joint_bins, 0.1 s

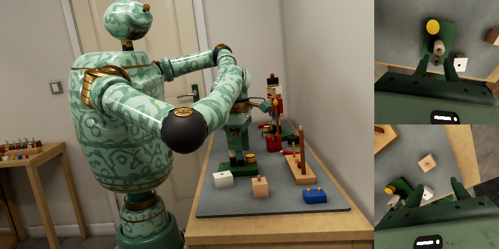R joints 74 39 -69 117 123 -130 135, 416 -155 963, 0 0 -100, -26 -97 0, 68. L joints 106 18 -114 115 110 -80 118, 375 47 921, 2 0 -100, -2 -100 0, 37. Torso joints 328. Base. Camera 425 -958 1255, -19 95 -23, 97 16 -15

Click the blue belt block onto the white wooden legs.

123 122 134 109 120 128 105 158 134 129 131 130 136 125 127 87 128 128 128 128
